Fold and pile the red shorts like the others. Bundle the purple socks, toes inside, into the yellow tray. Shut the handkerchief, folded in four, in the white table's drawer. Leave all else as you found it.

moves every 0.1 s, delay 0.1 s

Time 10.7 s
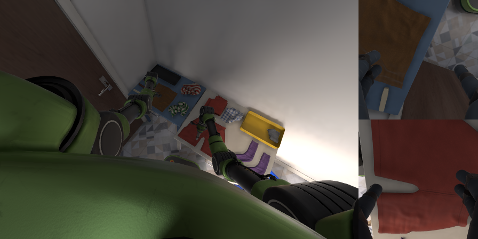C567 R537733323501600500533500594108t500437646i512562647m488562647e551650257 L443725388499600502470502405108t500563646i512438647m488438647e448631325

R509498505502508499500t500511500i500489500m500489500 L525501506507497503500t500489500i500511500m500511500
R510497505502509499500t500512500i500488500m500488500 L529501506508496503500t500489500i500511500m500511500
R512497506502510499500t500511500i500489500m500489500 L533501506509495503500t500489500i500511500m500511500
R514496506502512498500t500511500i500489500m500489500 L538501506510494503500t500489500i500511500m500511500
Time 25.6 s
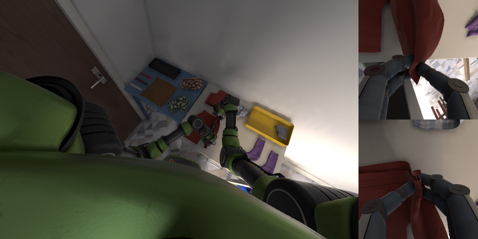C567 R579716347525595483580470448001t500489645i512507647m488508646e563647264 L550700293525596484581471449000t500504644i512491646m488491646e450653262

L482497510
R496498502499500498500 L491498504
hold
hold
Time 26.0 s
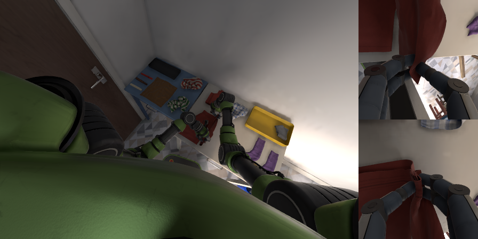C567 R576715350530593480578464449001t500489645i512508647m488508646e562646266 L543698298530593481579464450000t500504644i512491646m488491646e448653260

hold
hold
hold
hold
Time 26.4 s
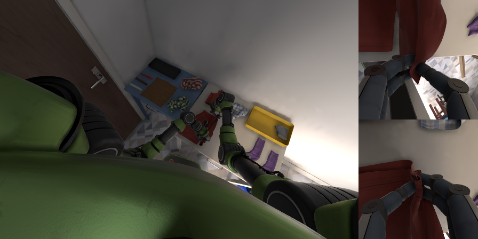C567 R575715350530593480578464449001t500489645i512508647m488508646e561646267 L542698298530594481579465450000t500504644i512491646m488491646e447653260

R499500500 L497500501499500499500
R497500501500500499500 L494500503
R495500503499500499500 L489500506499500498500
R493499504499500498500 L485500508498500497500
